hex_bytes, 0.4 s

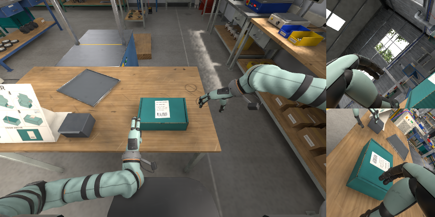R 205 413 318, 0 100 0, -94 0 33, 71, tips 13 -2 105, 18 81 106, 4 82 106. L -103 456 252, -1 51 86, 6 86 -51, 52, tips 13 -7 104, 18 -72 105, 3 -72 105. Base. Head 0 48. Camera 1405, 0 80 61, 100 0 0

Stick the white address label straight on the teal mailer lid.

done
